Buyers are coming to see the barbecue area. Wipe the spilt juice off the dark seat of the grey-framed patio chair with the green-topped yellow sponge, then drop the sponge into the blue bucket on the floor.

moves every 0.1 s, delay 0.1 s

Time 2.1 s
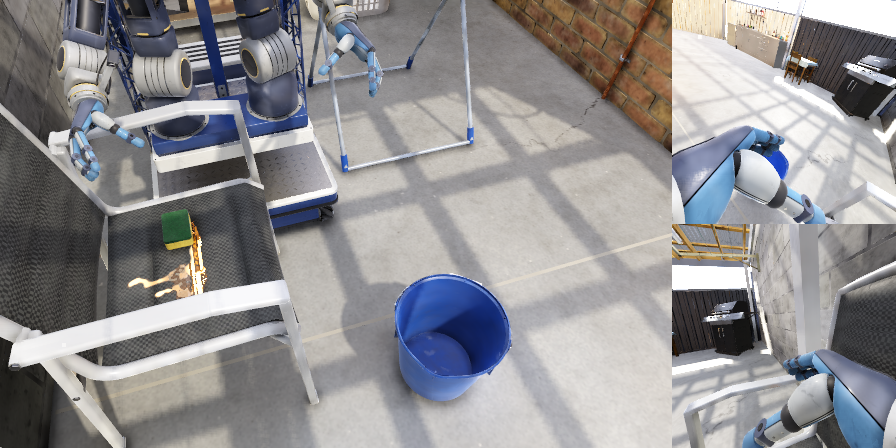C550 R400632397573550454458480412081t513490603i518589604m503590605r489590602e383571509 L500623441467546417406480526081t513510603i518411604m503411605r489410602e437572543

R500499501 L500499501
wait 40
L495508495504504496500
L490518489508508492500
L486525485511510489500
L483530483512513488500
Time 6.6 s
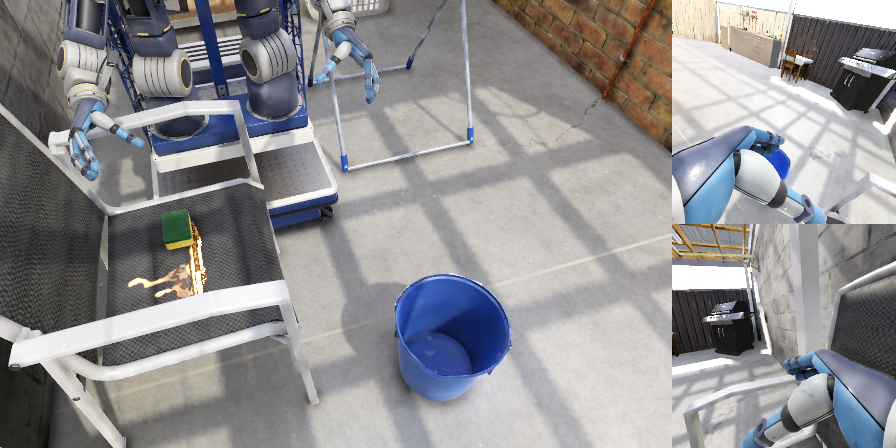C550 R400632397573551454458480412081t513490603i518589604m503590605r489590602e383571509 L497629437465555424407485532081t513510603i518411604m503411605r489410602e440572539

L481532483513515487500
L479533484513516486500
L478532485512517485500
L478532486512518486500
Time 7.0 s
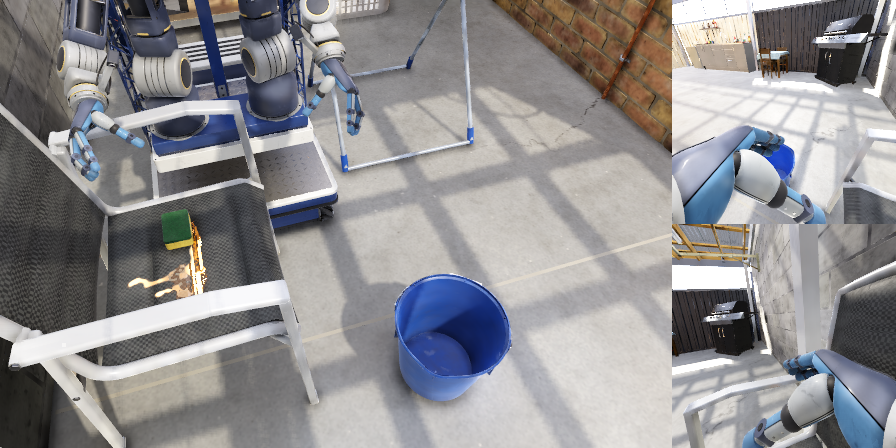C550 R400632397573551454458480412081t513490603i518589604m503590605r489590602e383571509 L488644430463576446414495551081t513510603i518411604m503411605r489410602e447571530

L477531488511518486500
L476530489510519486500
L476528491510519487500
L475527492509519487500
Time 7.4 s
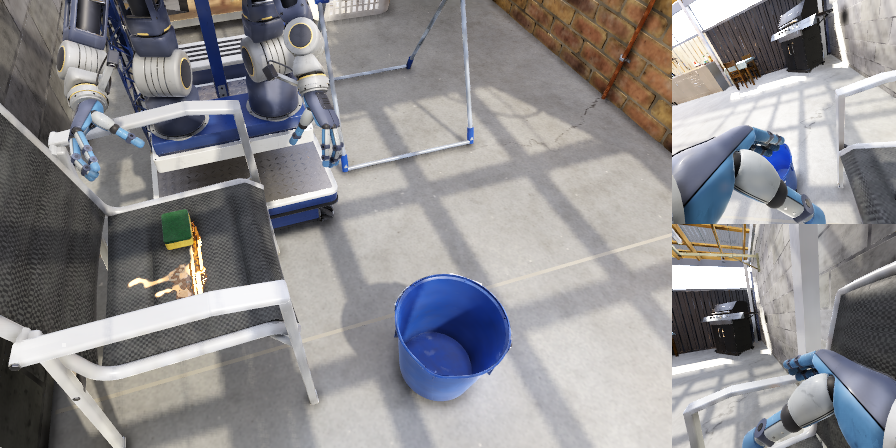C550 R400632397573551454458480412081t513490603i518589604m503590605r489590602e383571509 L478659426470590470432501574081t513510603i518411604m503411605r489410602e451571520

L474527493508520487500
L473526494507521487500
L473524495506522488500
L472523496506522489500
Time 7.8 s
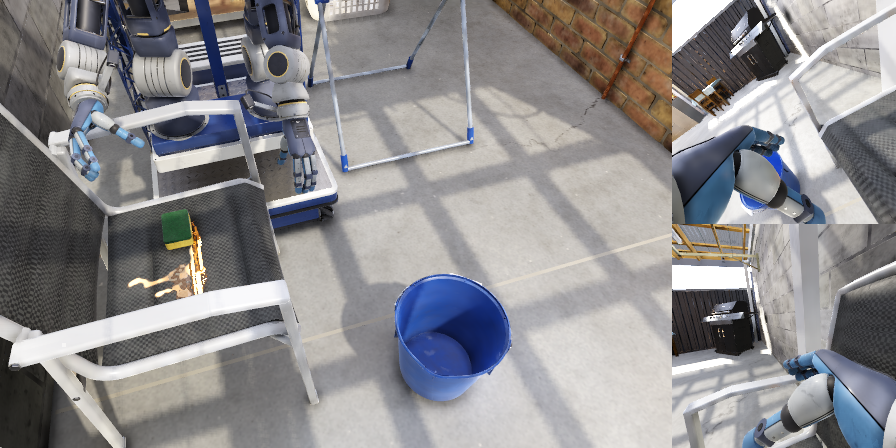C550 R400632397573551454458480412081t513490603i518589604m503590605r489590602e383571509 L467672423483598490459502591081t513510603i518411604m503411605r489410602e454573510

L472521497505522489500
L470520498504523489500
L470519499503523489500
L469517500502523490500
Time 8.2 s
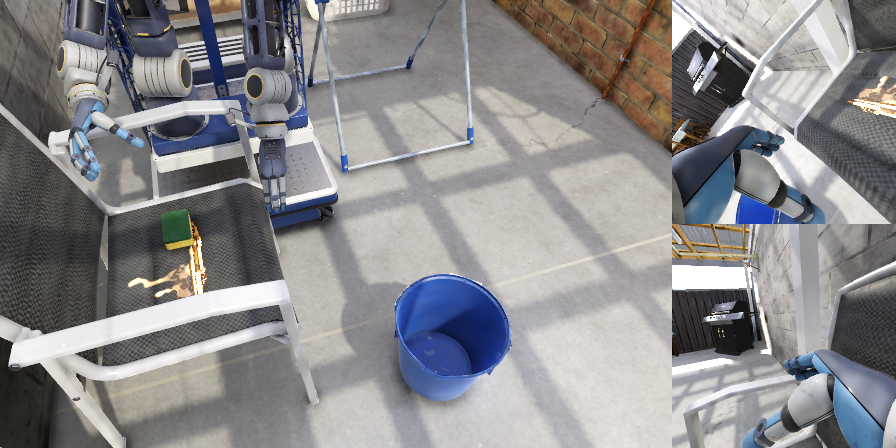C550 R400632397573551454458480412081t513490603i518589604m503590605r489590602e383571509 L454682422498600501494499600081t513510603i518411604m503411605r489410602e455575501

L468516500501523491500
L467515501500523491500
L466514502500524491500
L465513503499524492500
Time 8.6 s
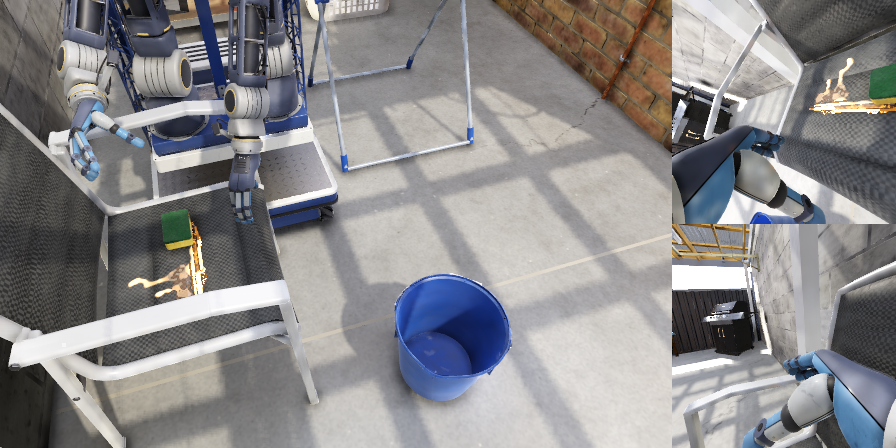C550 R400632397573551453458480412081t513490603i518589604m503590605r489590602e383571509 L439690422515599499534495594081t513510603i518411604m503411605r489410602e454578494

L465512503498524493500e502507484
L464510504497524493500e501508484
L463510505496524493500
L461510507495525494500
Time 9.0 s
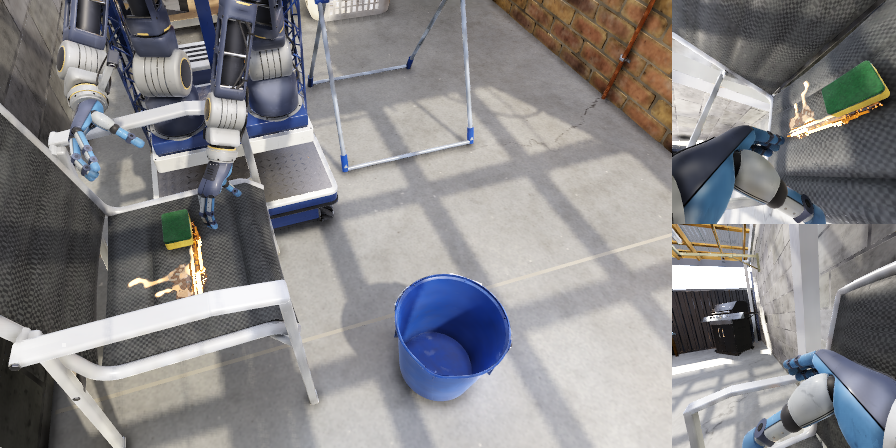C550 R400632397573551454458480412081t513490603i518589604m503590605r489590602e383571509 L425695423523597490562494579081t513510603i518411604m503411605r489410602e453581487

L460510508494525495500
L460511508493524496500
L461511509493522497500
L464510509493520498500
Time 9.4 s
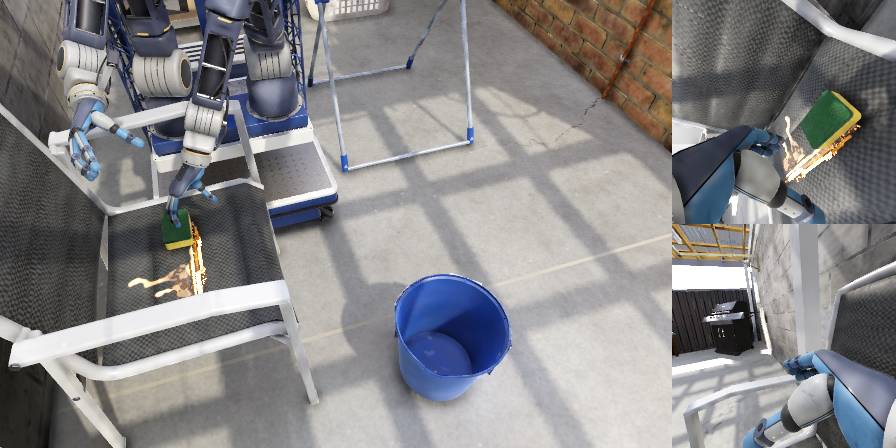C550 R400632397573551454458480412081t513490603i518589604m503590605r489590602e383571509 L407700425524593471586494551081t513510603i518411604m503411605r489410602e451586479

L469509508493517499500
L476507507494513499500
L486503504497507499500
L495500501499503500500
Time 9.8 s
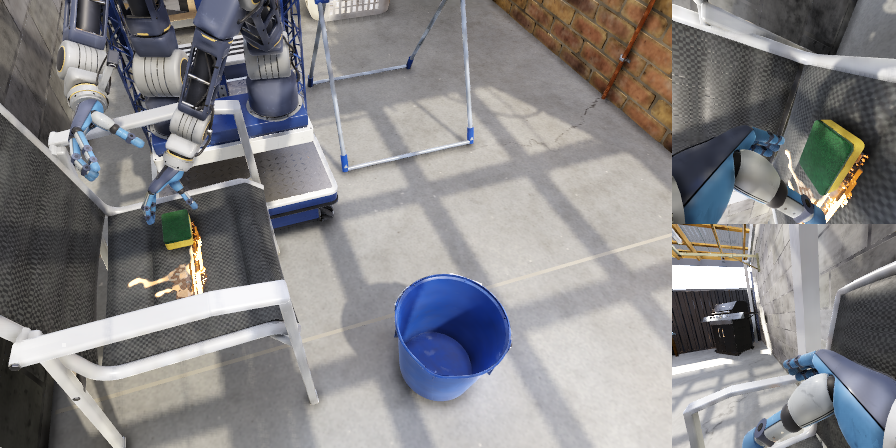C550 R400632397573551454458480412081t513490603i518589604m503590605r489590602e383571509 L394703428518589458595495530081t513510603i518411604m503411605r489410602e448590474

L500499500
hold
hold
hold
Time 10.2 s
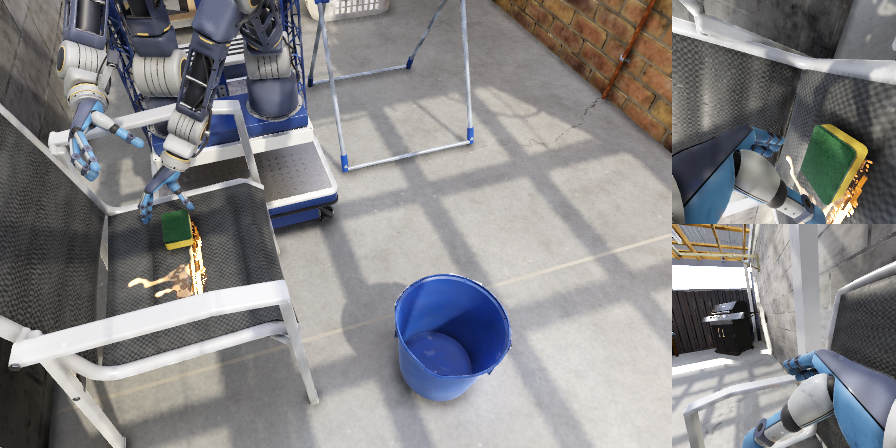C550 R400632397573550454458480412081t513490603i518589604m503590605r489590602e383571509 L394703428517589458596496529081t513510603i518411604m503411605r489410602e448590473

hold
L501499501
hold
hold
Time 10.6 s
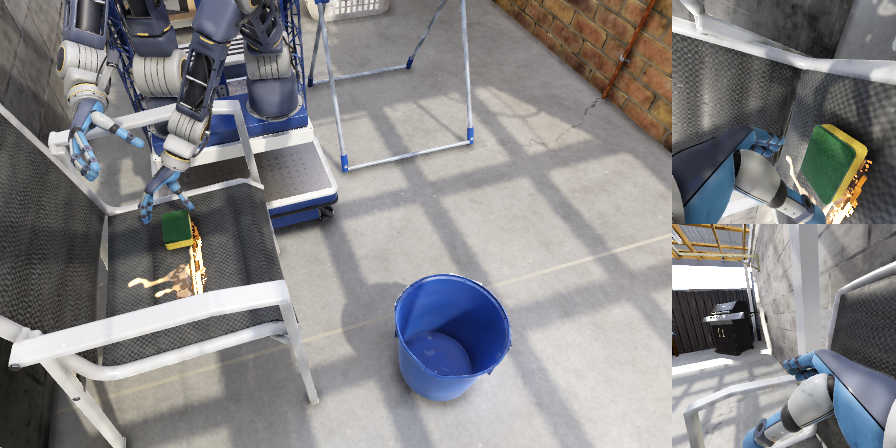C550 R400632397573550454458480412081t513490603i518589604m503590605r489590602e383571509 L394703428517589458596496529081t513510603i518411604m503411605r489410602e449590473

hold
hold
hold
hold
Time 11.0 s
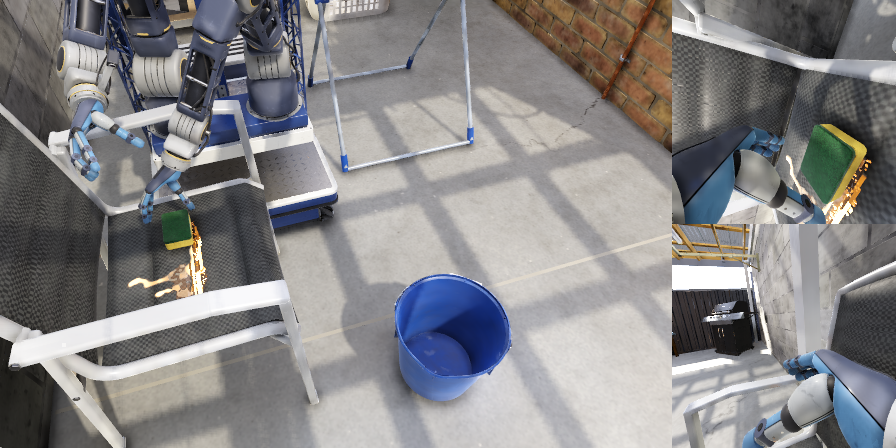C550 R400632397573550454458480412081t513490603i518589604m503590605r489590602e383571509 L394703428517589458596496529081t513510603i518411604m503411605r489410602e449590473

hold
hold
hold
hold
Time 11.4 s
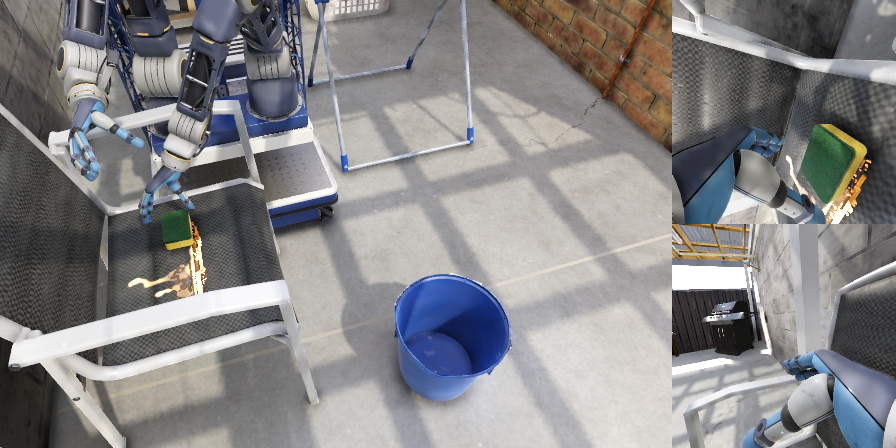C550 R400632397573550454458480412081t513490603i518589604m503590605r489590602e383571509 L394703428517589458596496529081t513510603i518411604m503411605r489410602e449590473

hold
hold
hold
hold
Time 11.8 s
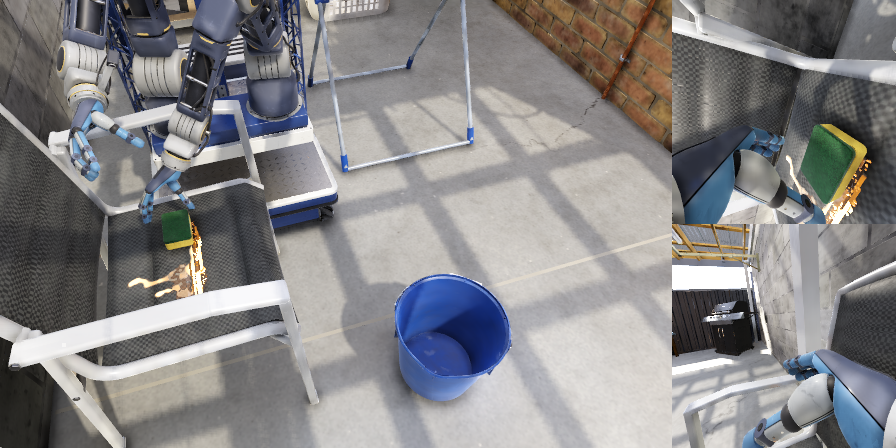C550 R400632397573550454458480412081t513490603i518589604m503590605r489590602e383571509 L394703428517589458596496529081t513510603i518411604m503411605r489410602e449590473

hold
hold
hold
hold
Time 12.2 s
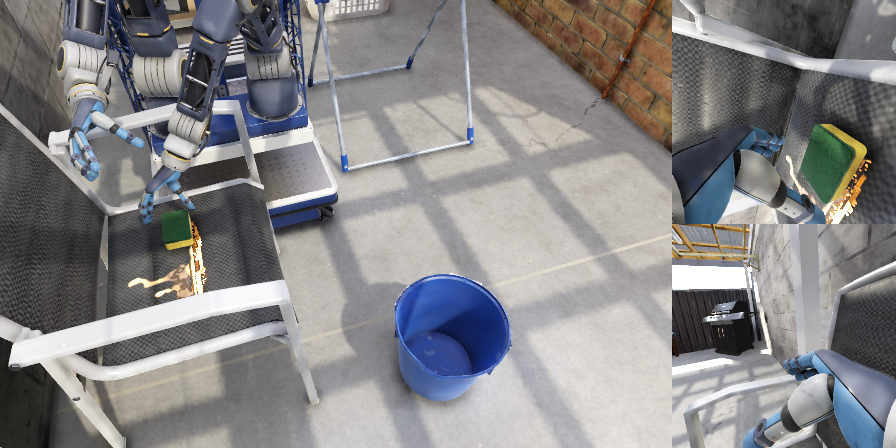C550 R400632397573550454458480412081t513490603i518589604m503590605r489590602e383571509 L394703428517589458596496529081t513510603i518411604m503411605r489410602e449590473

hold
hold
L499509502500499500500
L499520503500498500500e498516481
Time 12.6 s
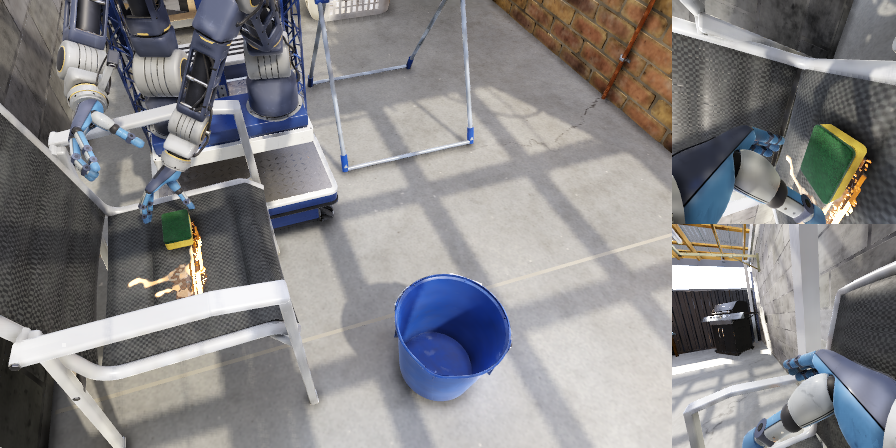C550 R400632397573550454458480412081t513490603i518589604m503590605r489590602e383571509 L394704428517589458596496529081t513510603i518411604m503411605r489410602e448591472

L499525503
L500524503
L500520502
L500516501
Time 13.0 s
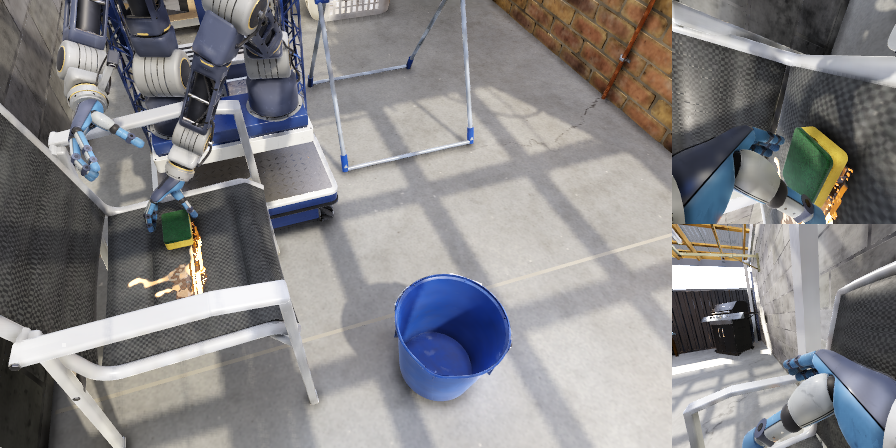C550 R400632397573551454458480412081t513490603i518589604m503590605r489590602e383571509 L394714429518589458595496531081t513510603i518411604m503411605r489410602e447599463

L500508500
L500502500
hold
hold
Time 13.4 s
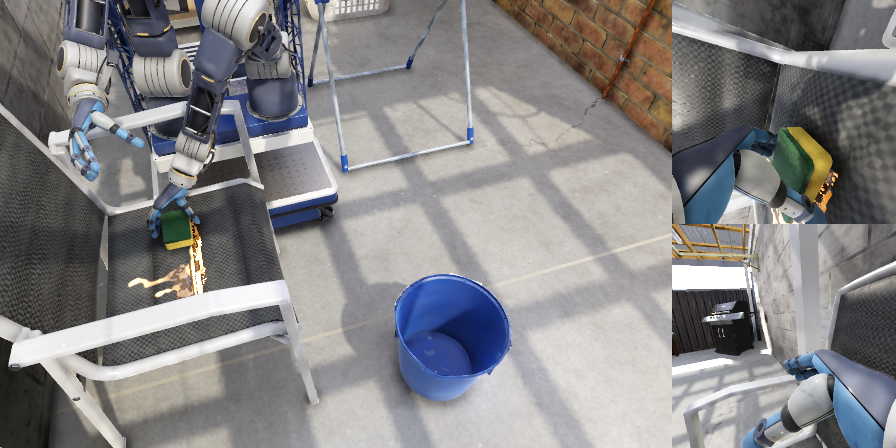C550 R400632397573550454458480412081t513490603i518589604m503590605r489590602e383571509 L394718429518589458595496531081t513510603i518411604m503411605r489410602e447601461

hold
hold
hold
Lt500495501i500505501m500506500r500506500
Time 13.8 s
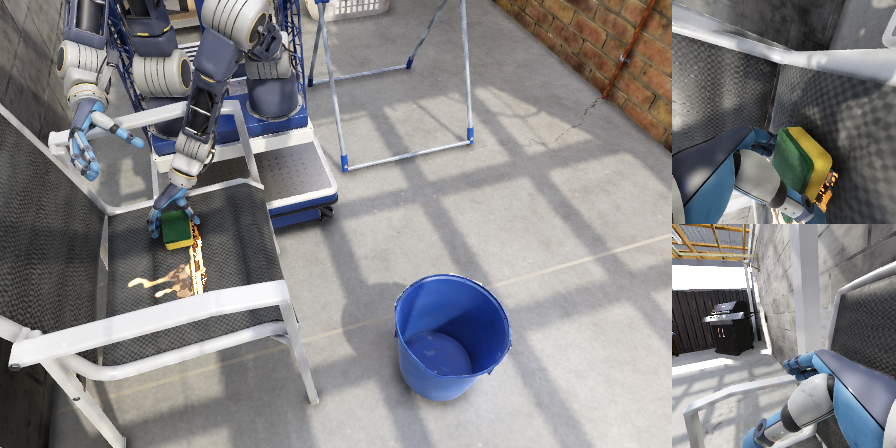C550 R400632397573550454458480412081t513490603i518589604m503590605r489590602e383571509 L394718429518589458595496531081t513510603i518411604m503411605r489410602e447601461

Lt500489501i500512501m500512500r500512500
Lt500488501i500513501m500512500r500512500
Lt500487500i500511500m500512500r500512500
Lt500489500i500511500m500512500r500512500
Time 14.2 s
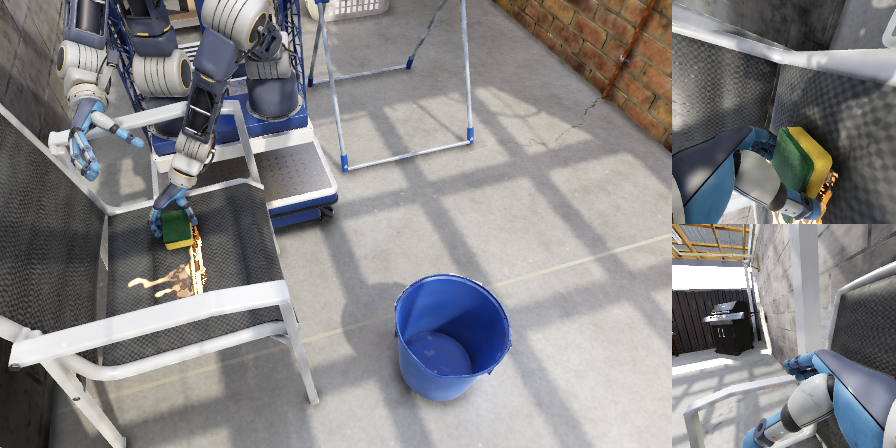C550 R400632397573550454458480412081t513490603i518589604m503590605r489590602e383571509 L394718429518589458595496531065t513500605i518423606m503422605r490421602e447601461

Lt500488500i500511500m500512500r500512500
L500501501t500487500i500511500m500512500r500512500
L500503501t499500500i500511500m500512500r500512500
L500504501t500501500i500512500m500513500r500512500
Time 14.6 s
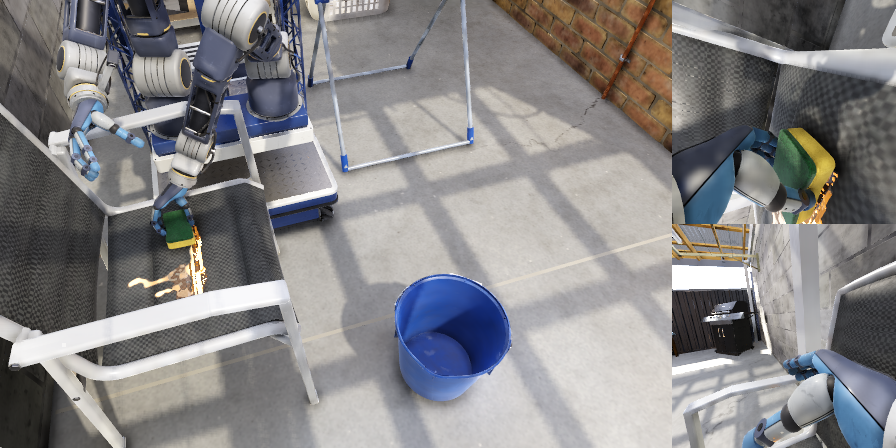C550 R400632397573550454458480412081t513490603i518589604m503590605r489590602e383571509 L394718429518589458595496531047t513493605i518433606m503435606r489436602e447602460

L500504500i500512500m500506500r500506500
L500503500t500499500i500508499m500507499r500506500
L501503501t500492501m500504499r500506499
L501503501t501477499i500512496m500508497
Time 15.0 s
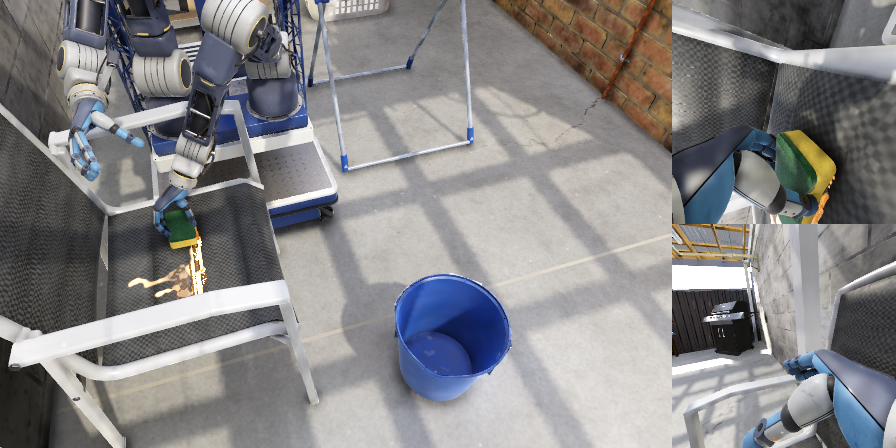C550 R400632397573550454458480412081t513490603i518589604m503590605r489590602e383571509 L394720429517589458595496531046t512500604i517441606m503442606r489443603e447603459

Lt502463495i500518494m501510496
L501503501t503460492i499520493m501510496
Lt503464490i499519493m501512496r500507500
Lt504467489i499518494m500512497r500509500
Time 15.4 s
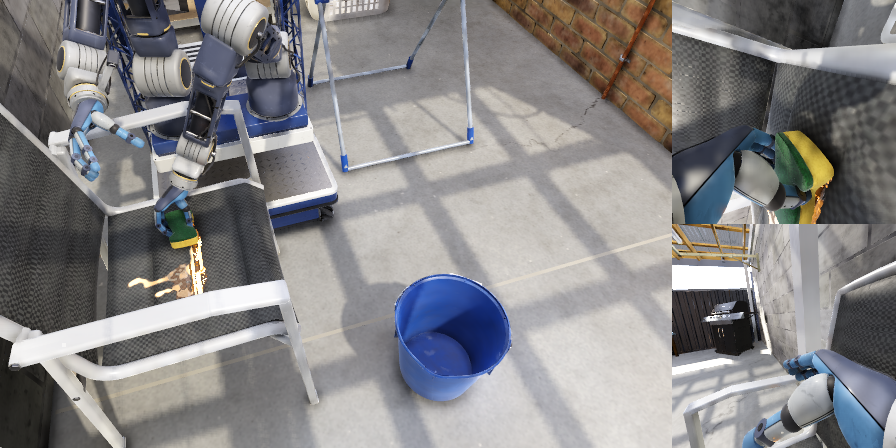C550 R400632397573550454458480412081t513490603i518589604m503590605r489590602e383571509 L394720429518589458595496531021t511483604i517451603m504448603r489445602e447603459

L499502501i500517494m500512497r501510500
L499503501t504470490i500517494m500511497r501507497
Lt504473491i501517494m500511497r501507497
L501503499t504477494i500514496m500510498
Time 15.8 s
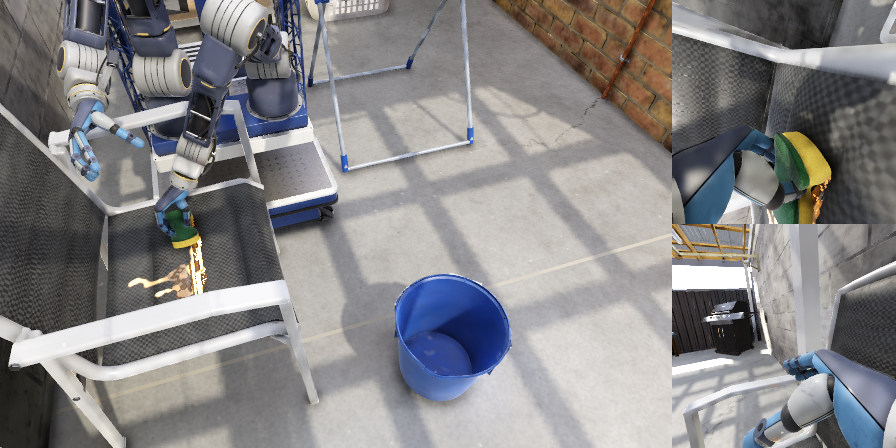C550 R400632397573550454458480412081t513490603i518589604m503590605r489590602e383571509 L394720429518589458595496531016t511482604i518454604m504452604r489451602e446603459

L507506493501500501500t503482496i498511497m500509498r500502499
L514507485501501502500t503485497i501510498m501508498
L521506477500502502500t501487498i501509498m501507498r500501500
L525506471t500487499i500507499m500506499r501500500
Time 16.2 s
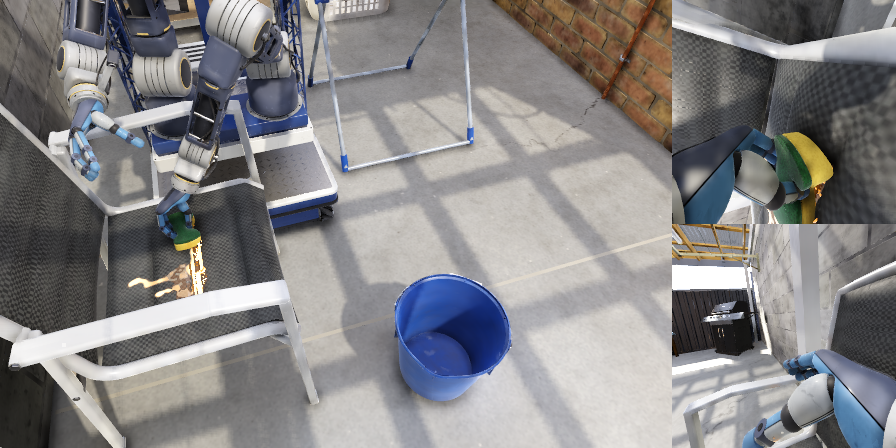C550 R400632397573550454458480412081t513490603i518589604m503590605r489590602e383571509 L397720425515589458596497529019t513486604i518455605m503454606r489452602e453605458

L522505467500501501500t500488499i499506499
L514504464499500500500t500488499i500505499
L497504466t499488499i500505498m501505498
L481504471499500500500t499488499r499500500
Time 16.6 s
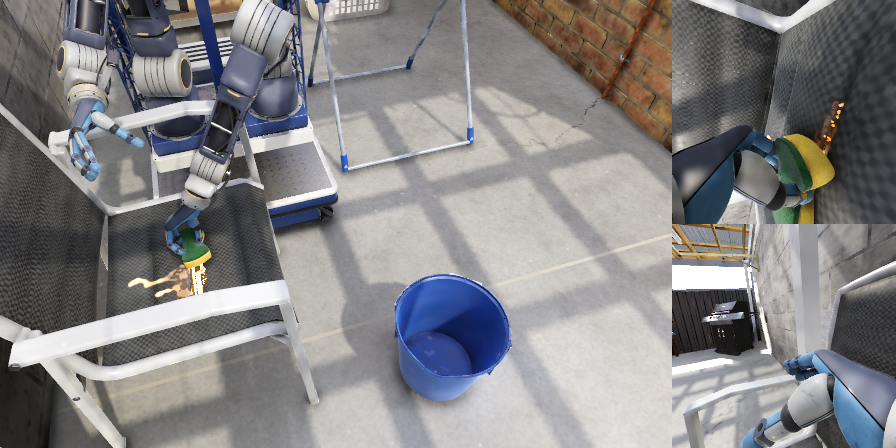C550 R400632397573551454458480412081t513490603i518589604m503590605r489590602e383571509 L402720409515589457596498528023t513492605i518457606m503455607r490451602e458608456

L470504477t500486499i500502499
L464503481500500500500m500503499
L461504483500500499500t503480500
L462505483500500498500t505473498i500504498m500505497r501502500
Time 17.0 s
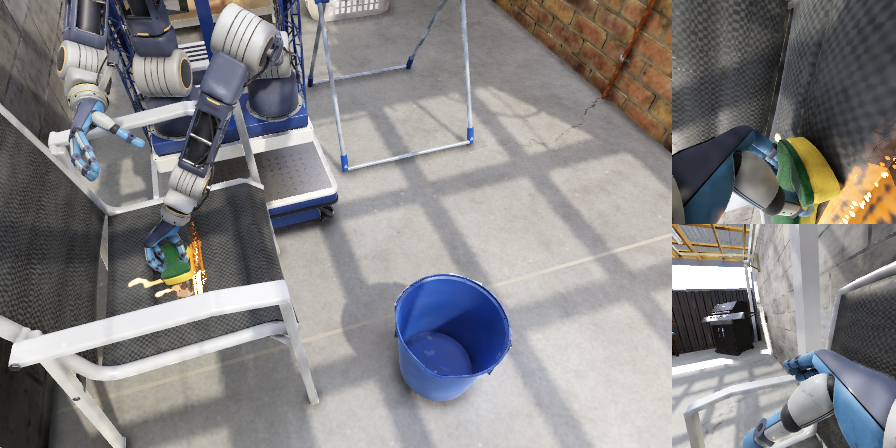C550 R400632397573551454458480412081t513490603i518589604m503590605r489590602e383571509 L388721400516588456596496528028t508498604i518458605m503456607r489450602e443611454

L463504484501500497500t506466496i499508496m501507496r501503499
L466504485501500497500t507463494i499510495m501508495
L473504484t506468496i499507497m500506497
L483503482t506475497i500504498m500505498
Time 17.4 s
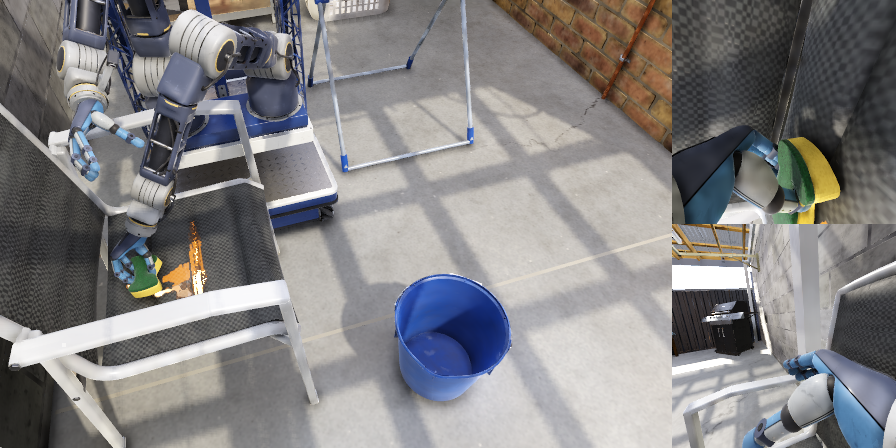C550 R400632397573551453458480412081t513490603i518589604m503590605r489590602e383571509 L374722392520588457596492528020t508491604i518461604m504457605r490451602e426614455

L497503481499500500500t505479498i499502499m500504499r500501500
L510504482t505482499i500501500m501503499r499500500
L522504487499501501500t503483499i500501500
L531503493499500502500t503484499i500502499
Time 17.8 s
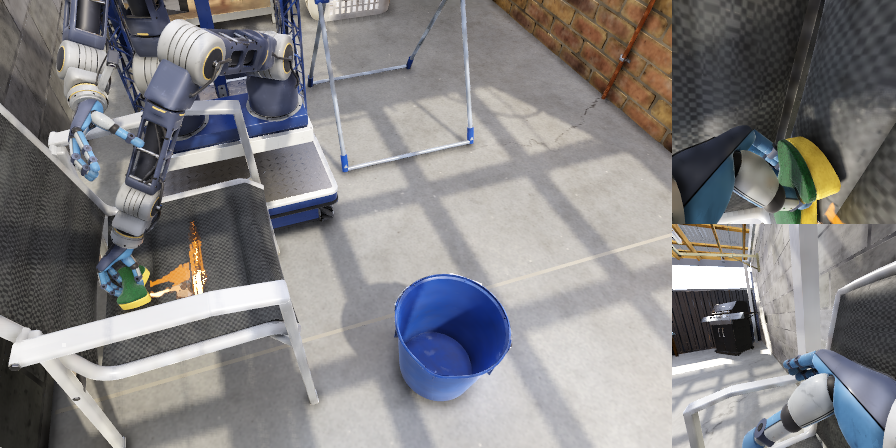C550 R400632397573550453458480412081t513490603i518589604m503590605r489590602e383571509 L375722386521588456596492528023t511492605i518457606m504456606r489451602e428617452

L537503501499500503500t502485499i499503499m500504498r501501500
L540504509499500504500t502486499r501501500
L542504512500500504500t502487500
L543505513
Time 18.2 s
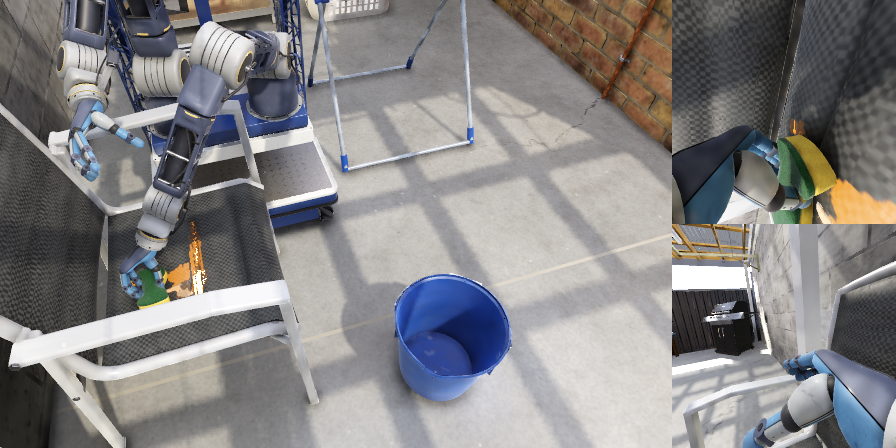C550 R400632397573550454458480412081t513490603i518589604m503590605r489590602e383571509 L390721387516587454596497528025t510491605i517453607m503454607r489449603e448616450

L543506514
L542507512501500501500t503487499
L538508499501500502500i501507498
L532508486501499503500t502487499i501507498
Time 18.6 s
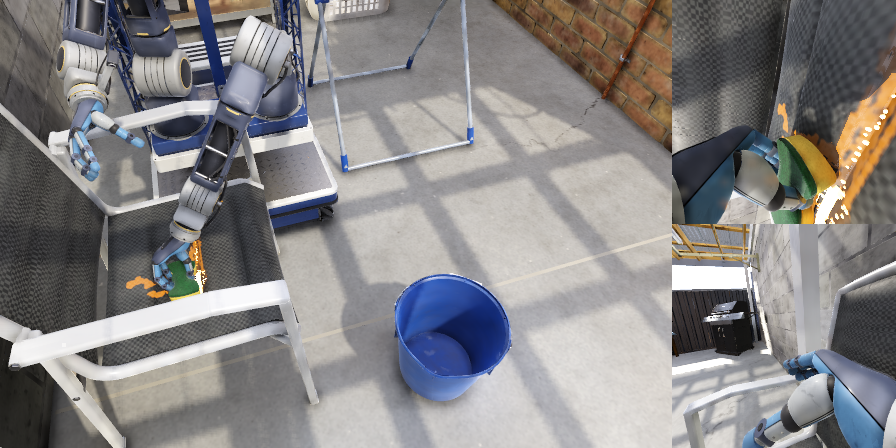C550 R400632397573550454458480412081t513490603i518589604m503590605r489590602e383571509 L407720390513587453596500527027t512492605i517452607m503454607r490449603e465616452

L522509476501499508500
L513509471501500514500m500505498
L510508472501500515500
L508508476501500513500
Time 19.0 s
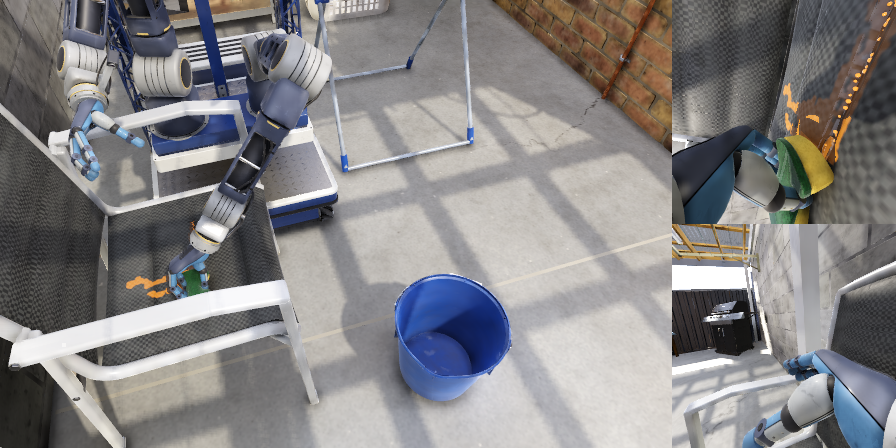C550 R400632397573550454458480412081t513490603i518589604m503590605r489590602e383571509 L412720381501589454595513528023t510490604i518455606m503454607r490449603e483631451

L507509485501501508500
hold
L504510497500500502500
hold
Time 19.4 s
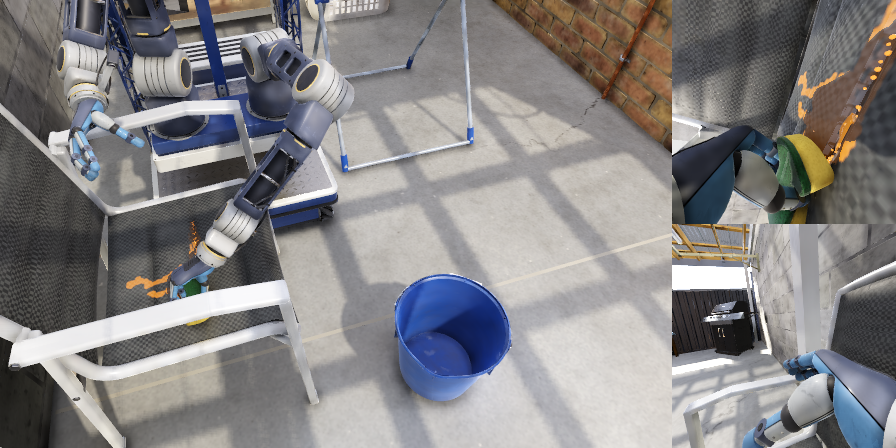C550 R400632397573550454458480412081t513490603i518589604m503590605r489590602e383571509 L412720377493589455594521528023t511489604i518454606m503454607r490449603e487637451

hold
hold
hold
hold
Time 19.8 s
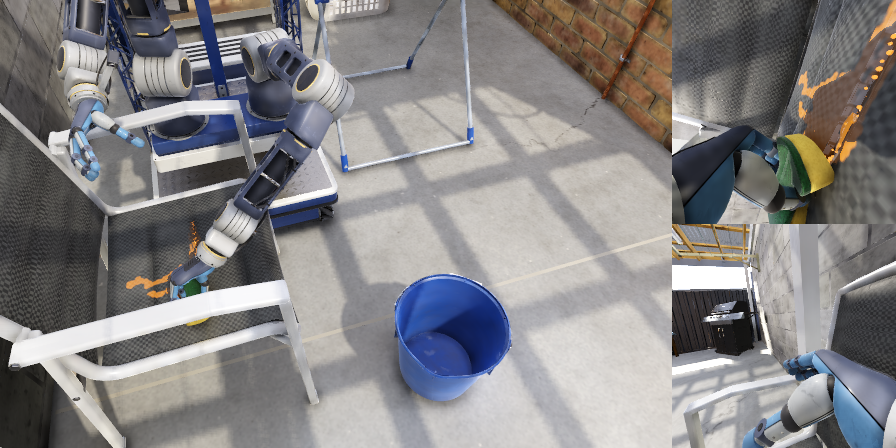C550 R400632397573550454458480412081t513490603i518589604m503590605r489590602e383571509 L413720377493589455594521528023t511489604i518454606m503454607r490449603e487637451

hold
hold
hold
hold
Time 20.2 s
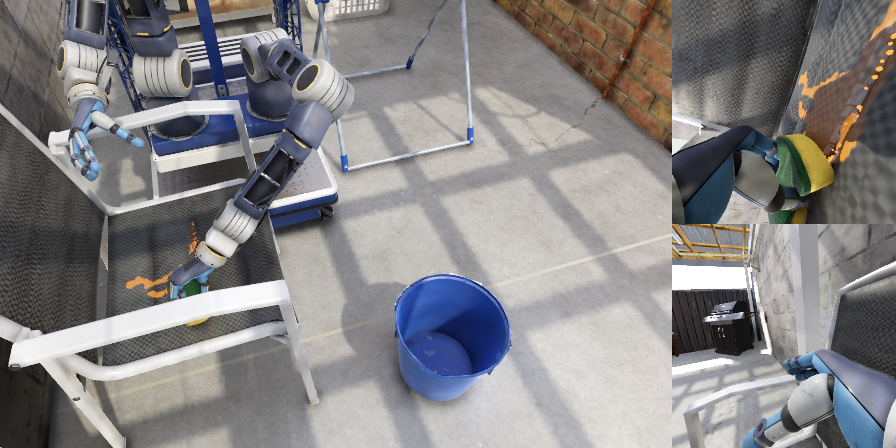C550 R400632397573550454458480412081t513490603i518589604m503590605r489590602e383571509 L413720377493589455594521528023t511489604i518454606m503454607r490449603e487637451

L503510500
L502509505
L500508510
L497507517
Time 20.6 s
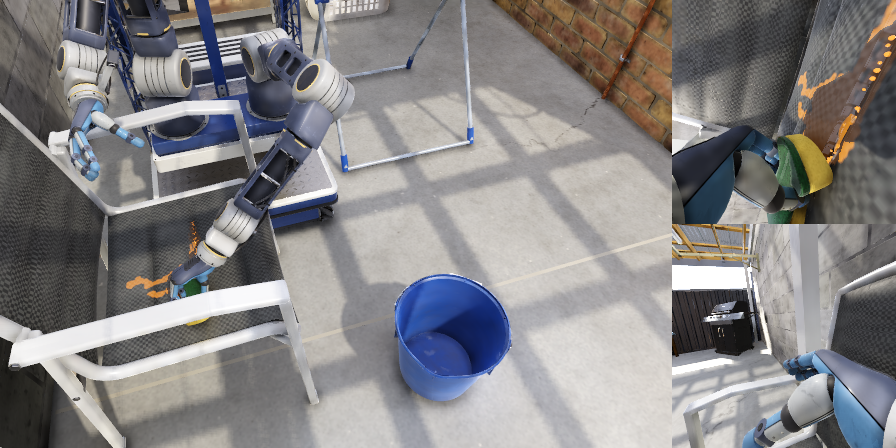C550 R400632397573550454458480412081t513490603i518589604m503590605r489590602e383571509 L412720378493589455594521528024t507490604i518454607m503453607r489449603e488637451

L495507523
L494507527
L493507529
L493507529
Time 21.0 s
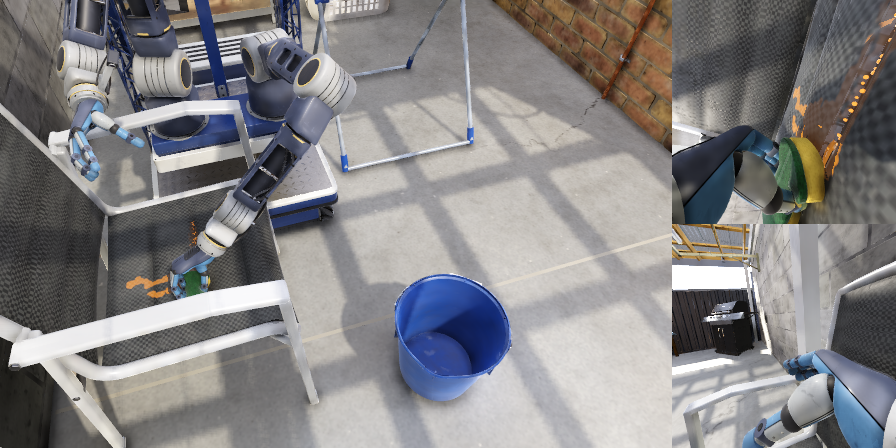C550 R400632397573550454458480412081t513490603i518589604m503590605r489590602e383571509 L410720386493589454594522527025t503491604i518454606m503453607r489448603e488633453

L493507529
L493507530
L492507531
L492508530
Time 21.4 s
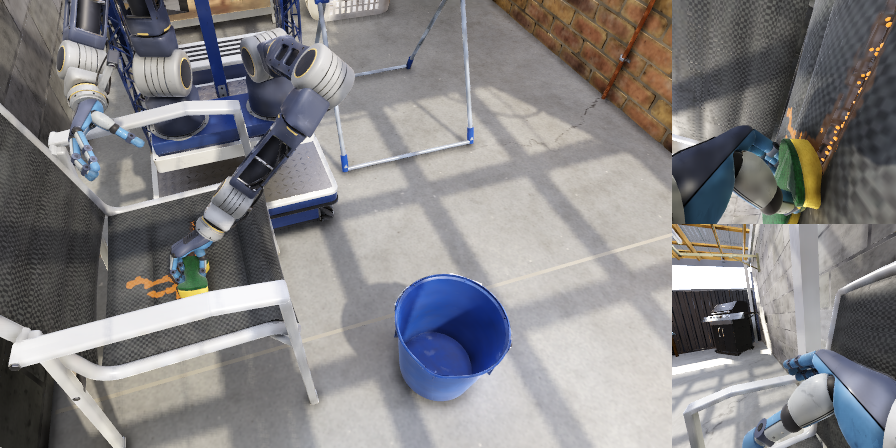C550 R400632397573550454458480412081t513490603i518589604m503590605r489590602e383571509 L407721398492588454594522527025t502491604i518454606m503453607r489448603e486628454

L493508530
L493508531
L493508531
L493508531
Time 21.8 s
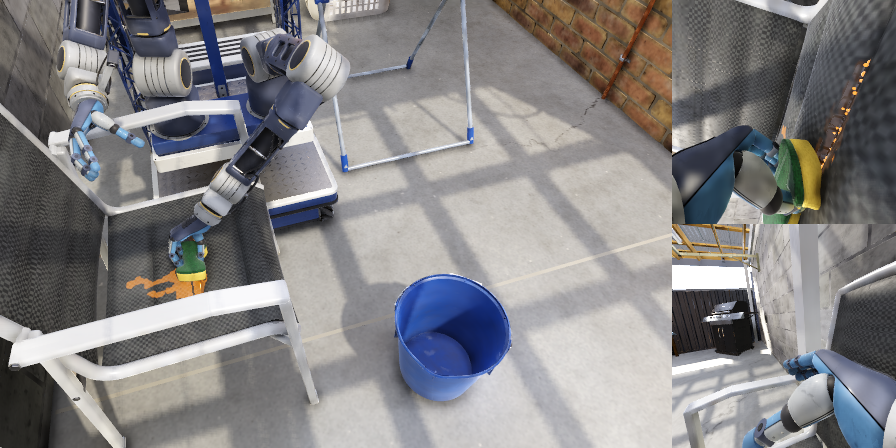C550 R400632397573551454458480412081t513490603i518589604m503590605r489590602e383571509 L403721409492588453594522527025t502491604i518455606m503453607r489448603e484624454

L492507531
L492507531503500501500
L493507531
L493507531504500501500
